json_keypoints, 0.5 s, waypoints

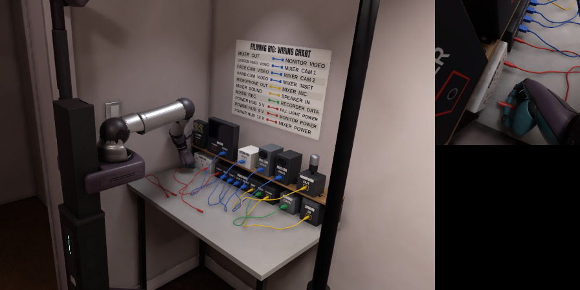R 649 235 24, 40 45 -80, -3 -87 -50, 0, tips 18 37 106, 19 56 108, 6 45 63, -10 43 56, -21 38 54. Base. Camera -597 -1245 858, 66 67 -34, 72 -69 5
{"arm": {"points": [601.2, 181.8, 120.5, 649.3, 244.0, 29.4, 648.8, 226.7, 19.5], "thumb": [18.0, 36.9, 105.7], "index": [18.8, 55.9, 108.2], "middle": [6.1, 45.4, 62.8], "ring": [-10.1, 42.8, 55.9], "little": [-21.1, 37.7, 54.3]}, "base": [0.0, 0.0, 0.000]}

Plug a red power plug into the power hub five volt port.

{"arm": {"points": [622.0, 181.9, 121.4, 673.5, 243.1, 31.4, 672.8, 225.8, 21.4], "thumb": [21.8, 61.5, 86.2], "index": [23.6, 33.7, 90.0], "middle": [6.1, 45.5, 62.7], "ring": [-10.2, 42.8, 55.6], "little": [-19.9, 37.7, 54.0]}}
